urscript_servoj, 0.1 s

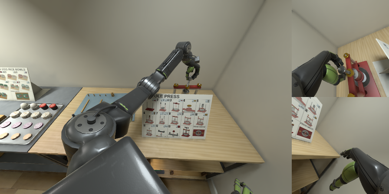R joints 26 46 -90 129 -47 -86 96, 368 -134 71, 58 0 -81, 81 -2 58, 96, tips 15 -12 123, 21 106 124, 4 106 125, -13 107 122, -28 104 102. L joints 72 26 -18 51 43 -85 -22, 679 330 290, 0 0 -100, -94 35 0, 26, tips 17 -27 124, 24 -68 125, 6 -69 125, -10 -40 63, -21 -40 57. Torso joints 453. Base. Head 51 43. Camera 76 66 648, 46 57 -68, 78 -63 0
servoj([0.4578, 0.8115, -1.5765, 2.2519, -0.8203, -1.4953, 1.6800]) # right
rq_move(0) # right
set_thumb([0.015, -0.012, 0.123]) # right
set_index([0.021, 0.106, 0.124]) # right
set_middle([0.004, 0.106, 0.125]) # right
set_ring([-0.013, 0.107, 0.122]) # right
set_little([-0.028, 0.104, 0.102]) # right
servoj([1.2539, 0.4492, -0.3128, 0.8818, 0.7544, -1.4775, -0.3759]) # left
rq_move(185) # left
set_thumb([0.017, -0.027, 0.124]) # left
set_index([0.024, -0.068, 0.125]) # left
set_middle([0.006, -0.069, 0.125]) # left
set_ring([-0.010, -0.040, 0.063]) # left
set_little([-0.021, -0.040, 0.057]) # left
set_torso([0.453])
set_base([0.000, 0.000, 0.0000])
set_head([0.8951, 0.7423])

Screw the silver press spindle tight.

servoj([1.1906, 0.4334, -0.3623, 1.0643, 0.4894, -1.5117, 0.1506]) # left
rq_move(187) # left
set_thumb([0.016, -0.029, 0.124]) # left
set_index([0.024, -0.067, 0.125]) # left
set_base([0.000, 0.000, 0.0001])
set_head([0.8922, 0.7409])
